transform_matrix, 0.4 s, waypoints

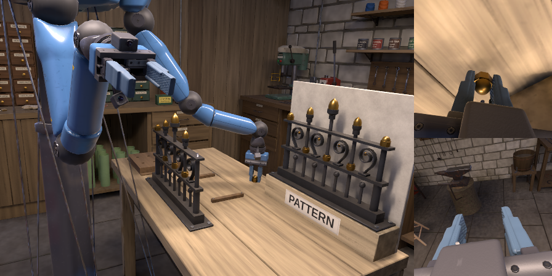R 493 -495 527, 79 -54 -29, -56 -83 0, 54. L 531 425 42, 0 0 -100, 100 -2 0, 25. Base. Camera 718 -923 573, -29 92 -25, 95 30 3
right matrix: 0.239 -0.563 0.791 0.493 -0.162 -0.826 -0.539 -0.495 0.957 0.000 -0.289 0.527; gripper: 0.054
left matrix: 0.019 1.000 -0.003 0.531 1.000 -0.019 -0.002 0.425 -0.002 -0.003 -1.000 0.042; gripper: 0.025
base: 0.000 0.000 0.000

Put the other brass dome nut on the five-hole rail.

right matrix: 0.238 -0.563 0.791 0.493 -0.162 -0.826 -0.539 -0.496 0.958 0.000 -0.288 0.527
left gripper: 0.000
base: -0.015 0.014 0.020
